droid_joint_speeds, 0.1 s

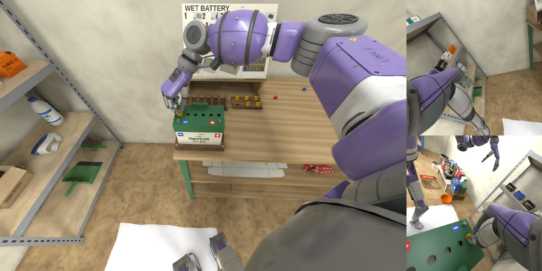R joints 107 45 -96 85 123 -66 -66, 492 -130 1023, -1 -1 -100, -13 99 -1, 0, tips 14 39 124, 16 56 125, 7 44 73, -10 40 65. L joints 3 54 49 134 69 -98 14, 331 398 1095, 0 0 -100, -100 0 0, 96, tips 15 12 123, 21 -106 124, 4 -106 125, -13 -107 122. Torso joints 488. Base. Head -27 53. Camera 121 -34 1371, 53 -28 -80, -46 -89 0

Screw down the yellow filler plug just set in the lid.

[0.35, 0.43, -0.49, 0.94, -1.12, 1.20, 2.46, 1.00, 0.000, 0.000, 0.000, 0.000, 0.000, 0.000, 0.000, 0.001, -0.011, 0.000, 0.000, 0.000, 0.00, 0.00, 0.00, 0.01, 0.00, 0.00, 0.00, 0.00, 0.000, 0.000, 0.000, 0.000, 0.000, 0.000, 0.000, 0.000, 0.000, 0.000, 0.000, 0.000, 0.000, 0.000, 0.000, 0.00, 0.00, 0.00]
